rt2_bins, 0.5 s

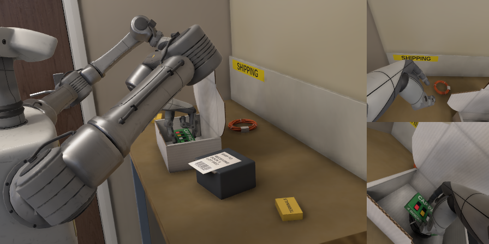R 549 181 58, 5 -6 -100, 99 -12 5, 33, tips 13 15 134, 17 81 136, 7 48 68, -11 47 60. L 700 402 225, 1 -61 -79, -100 -2 0, 18, tips 15 -27 134, 17 -75 135, 7 -47 80, -11 -43 71. Base. Camera 14 -867 506, 43 84 -32, 87 -48 -9

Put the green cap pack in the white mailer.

0 128 128 117 128 128 128 212 128 128 128 128 128 128 128 128 128 128 128 128 128 128 128 128 128 128 211 128 128 128 128 128 128 128 128 128 128 128 128 128 128 128
